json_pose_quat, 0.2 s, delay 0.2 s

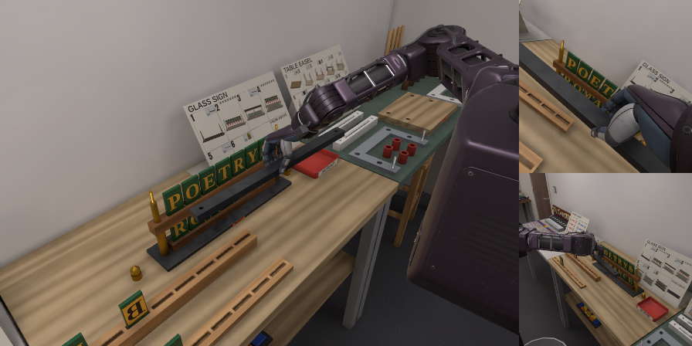R 490 -183 245, 0 21 -98, 100 -2 0, 23, tips 15 19 104, 17 55 105, 2 53 105, -11 51 102, -23 50 92. Base. Camera 85 403 729, 50 -65 -58, -80 -61 -1
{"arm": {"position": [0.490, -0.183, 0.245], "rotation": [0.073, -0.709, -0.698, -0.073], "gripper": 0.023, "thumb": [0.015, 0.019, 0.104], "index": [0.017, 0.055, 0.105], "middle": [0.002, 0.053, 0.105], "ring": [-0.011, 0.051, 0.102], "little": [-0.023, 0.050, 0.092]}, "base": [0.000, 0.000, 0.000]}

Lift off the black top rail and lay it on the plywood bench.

{"arm": {"position": [0.491, -0.183, 0.203], "rotation": [0.073, -0.709, -0.697, -0.072], "gripper": 0.008, "thumb": [0.018, 0.068, 0.073], "index": [0.016, 0.025, 0.090], "middle": [0.004, 0.039, 0.097], "ring": [-0.010, 0.044, 0.100], "little": [-0.023, 0.049, 0.091]}}
